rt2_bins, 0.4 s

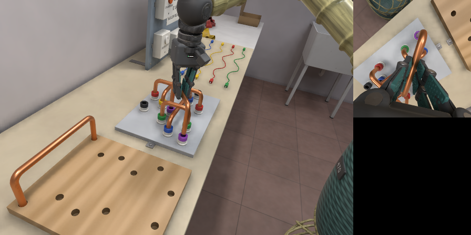R 638 -73 137, 0 1 -100, 75 66 1, 13. Camera 415 516 479, 29 -76 -58, -89 -43 12

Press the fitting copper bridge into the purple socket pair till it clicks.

0 128 128 117 126 128 128 255
